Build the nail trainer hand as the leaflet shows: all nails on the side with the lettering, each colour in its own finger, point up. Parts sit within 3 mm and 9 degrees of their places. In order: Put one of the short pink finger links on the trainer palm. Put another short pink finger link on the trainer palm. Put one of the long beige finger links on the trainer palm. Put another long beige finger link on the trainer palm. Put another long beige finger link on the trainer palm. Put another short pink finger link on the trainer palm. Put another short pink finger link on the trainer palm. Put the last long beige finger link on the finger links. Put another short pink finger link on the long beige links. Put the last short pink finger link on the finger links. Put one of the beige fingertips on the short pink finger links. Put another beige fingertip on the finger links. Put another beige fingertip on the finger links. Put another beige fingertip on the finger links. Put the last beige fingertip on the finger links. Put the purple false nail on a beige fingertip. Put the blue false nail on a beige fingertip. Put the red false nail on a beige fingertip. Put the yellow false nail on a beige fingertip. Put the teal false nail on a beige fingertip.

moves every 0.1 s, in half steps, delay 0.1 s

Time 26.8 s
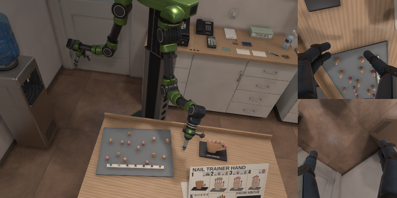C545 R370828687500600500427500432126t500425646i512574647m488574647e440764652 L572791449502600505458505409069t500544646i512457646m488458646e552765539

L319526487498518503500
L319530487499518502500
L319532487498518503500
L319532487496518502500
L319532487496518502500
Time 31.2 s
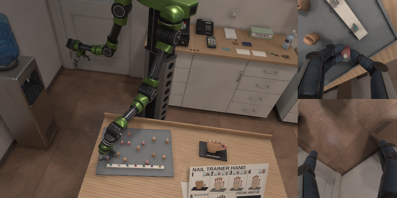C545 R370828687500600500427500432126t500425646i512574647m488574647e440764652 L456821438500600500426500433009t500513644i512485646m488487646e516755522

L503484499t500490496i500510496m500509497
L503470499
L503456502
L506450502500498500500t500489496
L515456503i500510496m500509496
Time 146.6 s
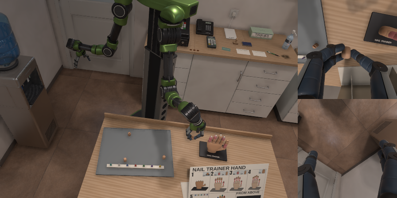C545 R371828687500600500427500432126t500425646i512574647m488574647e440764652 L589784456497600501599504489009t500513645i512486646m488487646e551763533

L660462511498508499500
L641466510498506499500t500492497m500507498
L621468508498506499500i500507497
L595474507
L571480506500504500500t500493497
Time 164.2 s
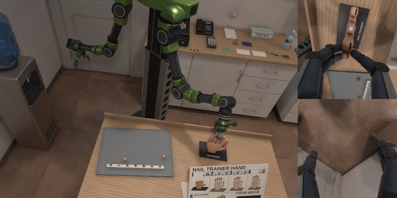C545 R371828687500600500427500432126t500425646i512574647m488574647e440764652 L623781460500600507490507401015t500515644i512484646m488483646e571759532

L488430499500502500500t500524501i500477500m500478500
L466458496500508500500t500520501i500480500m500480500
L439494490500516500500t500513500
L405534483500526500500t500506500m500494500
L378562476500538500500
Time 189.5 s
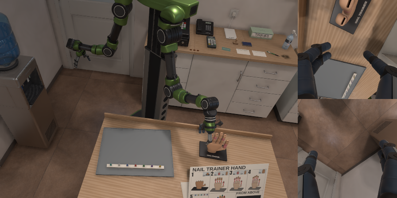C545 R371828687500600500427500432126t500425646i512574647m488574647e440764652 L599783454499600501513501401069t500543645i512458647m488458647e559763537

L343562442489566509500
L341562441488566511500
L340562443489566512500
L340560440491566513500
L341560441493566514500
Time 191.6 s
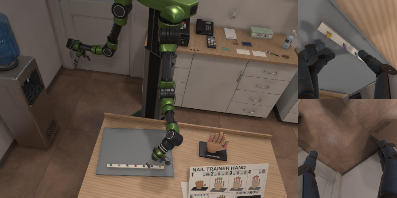C545 R371828687500600500427500432126t500425646i512574647m488574647e440764652 L527811425479598500423484439057t500530646i512445646m488467647e546759522

Li500496500m500510499
Li500496500m500509499
Li500496500
Li500496501m500503500
Li500496500
Li500496500
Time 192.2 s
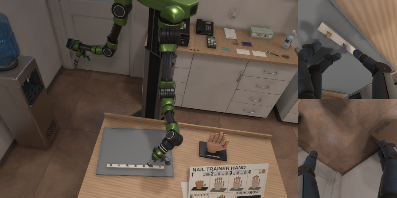C545 R371828687500600500427500432126t500425646i512574647m488574647e440764652 L527811425479598500423484439045t500521646i512436647m488480647e546759522

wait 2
L502502501
L502508501500502500500
L502516501
L502524501
L502530501500502500500
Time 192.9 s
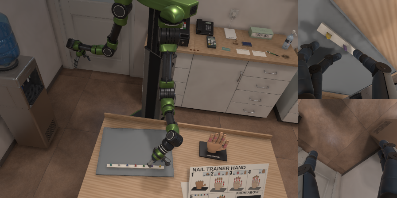C545 R371828687500600500427500432126t500425646i512574647m488574647e440764652 L527813425479598500422484439046t500521646i512434647m488480647e546759522

L502530501
L502524501
L502516501
L502506501500500500500
L502502501
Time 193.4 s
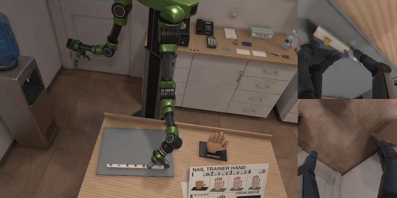C545 R371828687500600500427500432126t500425646i512574647m488574647e440764652 L527819425479598501422484440046t500521646i512434647m488480647e546758521

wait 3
Lt500495500m500505499
hold
Lt500495500m500505499
Lt500495499m500505499
Lt500494499m500505499
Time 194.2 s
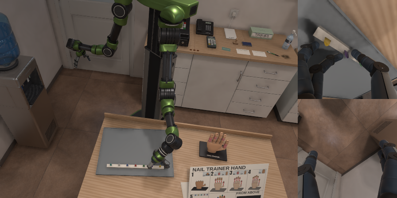C545 R371828687500600500427500432126t500425646i512574647m488574647e440764652 L527819425479598501422484440040t500516646i512434647m488485646e546758521

Lt500494499m500505499
Lt500494499m500505499
Lt500495499m500505499
Lm500505499
Lm500505499
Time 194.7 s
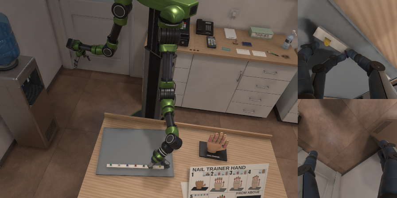C545 R371828687500600500427500432126t500425646i512574647m488574647e440764652 L527819425479598501422484440028t500508644i512434647m488492645e546758521

Lm500504499
Lm500505498
Lt500499500m500506497
Lt500498500m500506497
Lt500497499m500506497
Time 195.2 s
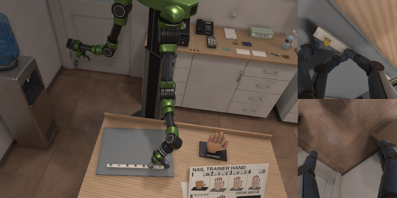C545 R371828687500600500427500432126t500425646i512574647m488574647e440764652 L527819425479598501422484440025t500507644i512434647m488496644e546758521

hold
Lt500496498
L502498501
L502490501
L502478501
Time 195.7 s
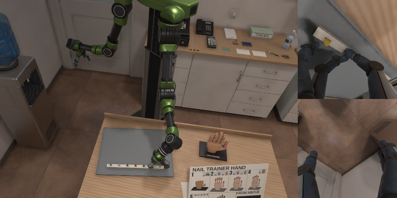C545 R371828687500600500427500432126t500425646i512574647m488574647e440764652 L527819425479598501422484440023t500506644i512434647m488497643e546758521

L502458501
L502440501
L507430500
L513428499
L528442495
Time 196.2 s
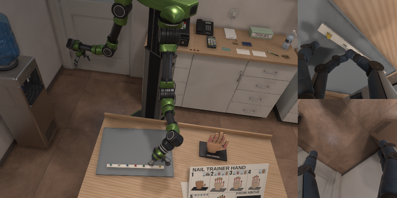C545 R371828687500600500427500432126t500425646i512574647m488574647e440764652 L527810425479598501422484440023t500506644i512434647m488497643e546759521

L545458492501502498500
L570470490502502497500
L591476492502502497500
L616474498503502495500
L634472503503504495500
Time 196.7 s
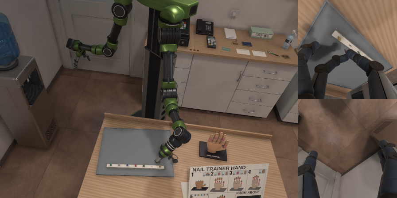C545 R371828687500600500427500432126t500425646i512574647m488574647e440764652 L538801423481598501421485440023t500506644i512434647m488497643e550757518

L648468508503504492500
L653466511503504492500
L656466518503504492500
L655464522503504492500
L655464529503504492500
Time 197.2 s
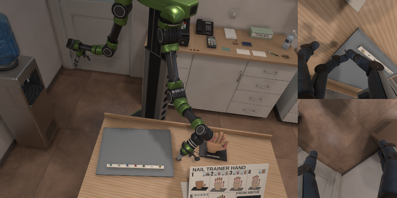C545 R371828687500600500427500432126t500425646i512574647m488574647e440764652 L569794425485599504419490442023t500506644i512434647m488497643e562752513

L653464535503506492500
L652466544503506492500
L650464547503504492500
L647464555503504492500
L643464560503504492500
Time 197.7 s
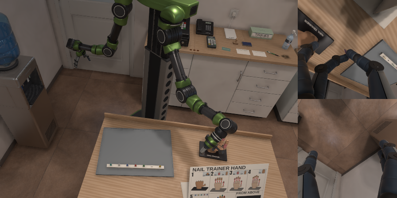C545 R371828687500600500427500432126t500425646i512574647m488574647e440764652 L603787433491599506416495445023t500506644i512434647m488497643e577745511

L638468561501504491500
L630470558501502491500
L614472552498500492500
L597476545498498492500
L573484538
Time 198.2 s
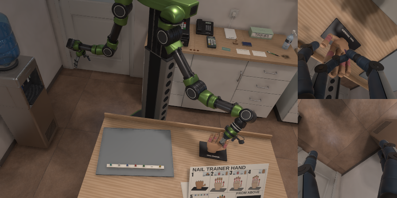C545 R371828687500600500427500432126t500425646i512574647m488574647e440764652 L632780446496600507415501447023t500506644i512434647m488497643e591738513

L552494531499500494500
L529510525
L512524521501502498500
L501532516504502501500
L496530512504504501500
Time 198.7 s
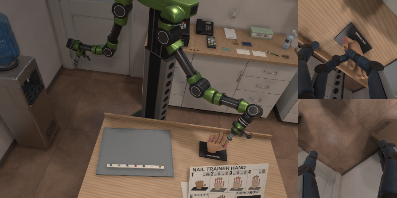C545 R371828687500600500427500432126t500425646i512574647m488574647e440764652 L643780452500600506415503447023t500506644i512434647m488497643e595737516

L496522509503504502500
L497512508
hold
hold
hold
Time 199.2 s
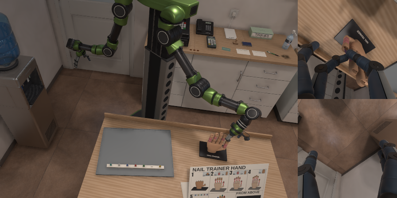C545 R371828687500600500427500432126t500425646i512574647m488574647e440764652 L643785454498600509414503449023t500506644i512434647m488497643e595737516

hold
hold
L498498503
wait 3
L501500503493500503500
L501504506487500505500
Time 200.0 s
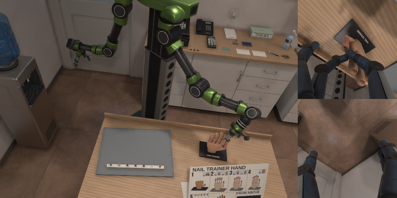C545 R371828687500600500427500432126t500425646i512574647m488574647e440764652 L642785454498600509414503449023t500506644i512434647m488497643e595737516

L501506506485500507500
L501508506487502505500
L501504506
L502504508496500502500
L500504507
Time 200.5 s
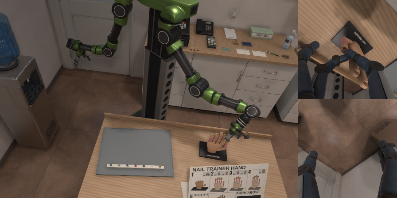C545 R371828687500600500427500432126t500425646i512574647m488574647e440764652 L642786455495600500414496449023t500506644i512434647m488497643e595739519

L501506506
L501506503
L501504503
L499504502
L498504503
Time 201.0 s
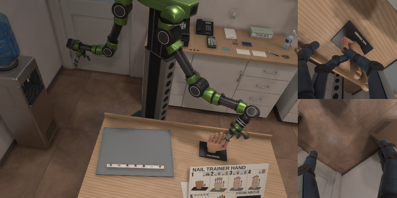C545 R371828687500600500427500432126t500425646i512574647m488574647e440764652 L642788455495600500414495449023t500506644i512434647m488497643e595740520

L498504503499500504500
L501502503499500509500
L505502503499500516500
L509502501497500522500
L510504502496500524500
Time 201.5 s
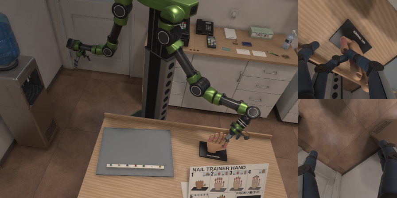C545 R371828687500600500427500432126t500425646i512574647m488574647e440764652 L642789455488599499415490449023t500506644i512434647m488497643e597738519

L510502502494500523500
L508500503495500518500
L503498502495500514500
hold
L501498503
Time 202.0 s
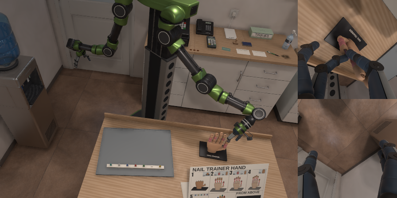C545 R371828687500600500427500432126t500425646i512574647m488574647e440764652 L644789455474596496417475450023t500506644i512434647m488497643e604730518

hold
hold
Lt500500499m500495501
Lm500497500
Lm500497500
Lt500500501m500497500
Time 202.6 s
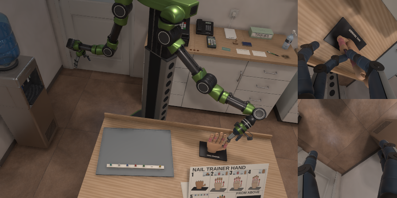C545 R371828687500600500427500432126t500425646i512574647m488574647e440764652 L644789455473596495417475450025t500506644i512434647m488494644e605729518

Lm500497500
Lm500496500
Lm500495501
Lm500494502
Lm500493502
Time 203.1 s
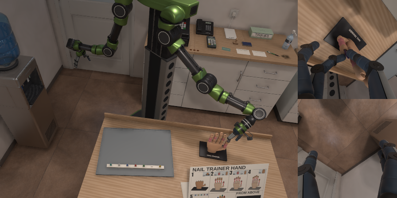C545 R371828687500600500427500432126t500425646i512574647m488574647e440764652 L644789455473596495417475450027t500506645i512434647m488490644e605729518

hold
Lm500493502
Lm500493502
hold
Lm500493502
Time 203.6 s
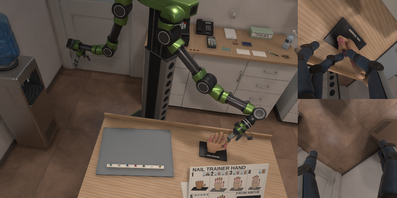C545 R371828687500600500427500432126t500425646i512574647m488574647e440764652 L644789455473596495417475450030t500506645i512434647m488485644e605729518

Lt500503499m500496500
Lm500497499
Lt500504499m500497499
Lt500505501m500496500
Lt500506501m500494502
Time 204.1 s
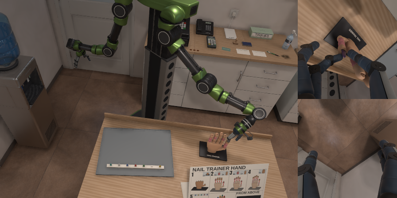C545 R371828687500600500427500432126t500425646i512574647m488574647e440764652 L644789455473596495417475450033t500509644i512434647m488483643e605729518

Lt500506501m500494502
Lt500506501
Lt500506501
hold
Lm500498501
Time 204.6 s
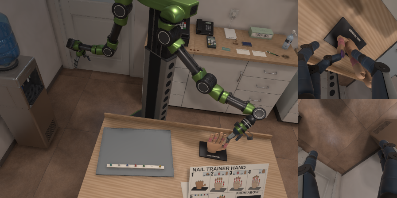C545 R371828687500600500427500432126t500425646i512574647m488574647e440764652 L644789455474596495417475450043t500518645i512434647m488481643e605729518

Lm500499501
Lm500501501
Lm500501501
Lm500501501
Lm500499501
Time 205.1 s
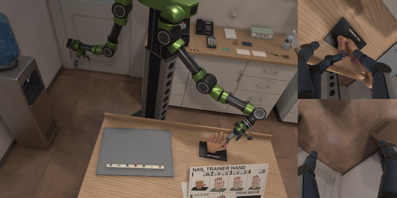C545 R371828687500600500427500432126t500425646i512574647m488574647e440764652 L644789455473596495417475450044t500520646i512434647m488484643e605729518

Lm500496502
Lm500494502
hold
R501492503e500492500 L501492503m500493502e501490498
R502478501e500478500 L499478502e500476500
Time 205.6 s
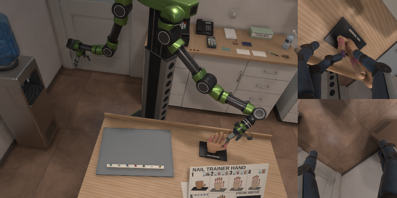C545 R371828687500600500427500432126t500425646i512574647m488574647e440764652 L644789455473596495417475450045t500520646i512434647m488482643e605729518

R500460500e500460500 L499460502m500494502e500458500
R500446500e500450500 L500444500m500500501e500448500
R499434502e500446500 L501432503m500502501e500446500
R499436504e500446500 L501432503m500503501e500446500
R501442503e500446500 L499440504m500503501e500446500
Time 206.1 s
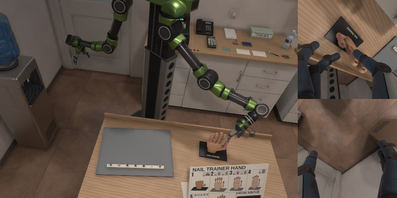C545 R371817686500600500427500432126t500425646i512574647m488574647e440756652 L644779455473596495417475450047t500520646i512434647m488478646e605721518

R501446503e500446500 L501442503e500446500
R499450502e500448500 L499446502e500446500
R499450502e500448500 L499446502e501446498
R499454502e500448500 L499452502e501446498
R499462502e500450500 L501460503e503446499
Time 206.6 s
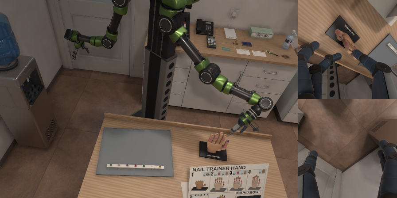C545 R371805687500600500427500432126t500425646i512574647m488574647e440744652 L644767455473596495417475450046t500520646i512434647m488481647e604710518

Re500466500 L501476503e503464499
R501492503
hold
hold
hold
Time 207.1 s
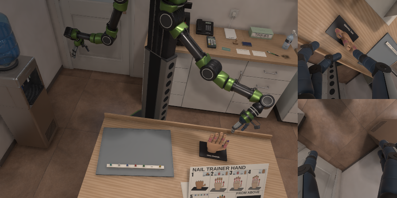C545 R371801687500600500427500432126t500425646i512574647m488574647e440738652 L644763455473596495417475450046t500520646i512434647m488481647e605703518

L498498503
L494498501
L486498500
L475498497
L457498495
L435498492
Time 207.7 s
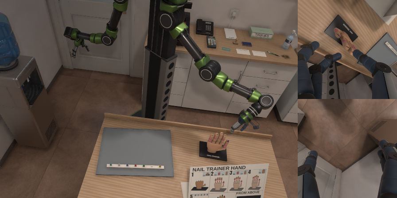C545 R371801687500600500427500432126t500425646i512574647m488574647e440738652 L642763455473596495417475450046t500520646i512434647m488481647e603705518

L411498487501498498500
L389498484
L368498479503496499500
L351498477
L338502473503496499500
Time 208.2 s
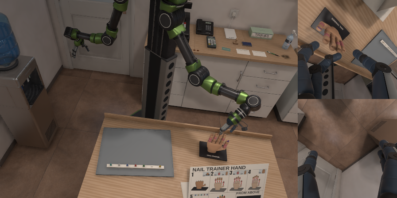C545 R371801687500600500427500432126t500425646i512574647m488574647e440738652 L623763451475597496418476448046t500520646i512434647m488481647e588719521

L331506473
L328514474503496499500
L327526473
L328540474503496499500
L330552472
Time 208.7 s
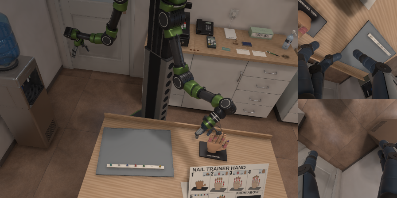C545 R371802687500600500427500432126t500425646i512574647m488574647e440738652 L586765444476597498419479446046t500520646i512434647m488481647e568731526

L331562473501496498500
L332568472501496498500
L331574473501496498500
L332574472500496500500
L332576472500496500500
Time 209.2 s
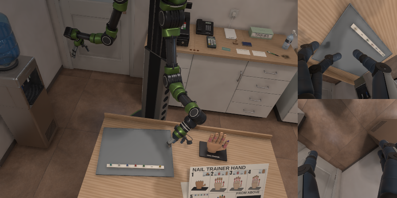C545 R371802687500600500427500432126t500425646i512574647m488574647e440738652 L548779437478597499420481443046t500520646i512434647m488481647e552736530

L334574473500496500500
L338576473501496498500
L347574475
L363574476500496500500
L381570479500496500500
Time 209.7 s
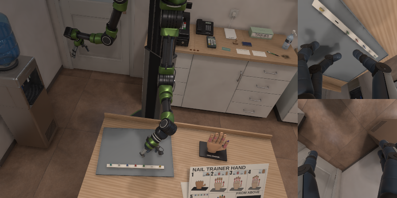C545 R371802687500600500427500432126t500425646i512574647m488574647e440738652 L512796430479598501421483441046t500520646i512434647m488481647e542735526

L405564483
L424552487
L448540491
L467526494500498500500
L485514497
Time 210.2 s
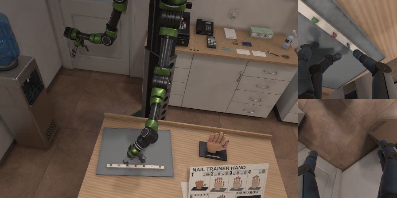C545 R370802687500600500427500432126t500425646i512574647m488574647e440738652 L491809426479598501422484439046t500520646i512434647m488481647e533729517

hold
L500500500
hold
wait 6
L502502501
L503508502
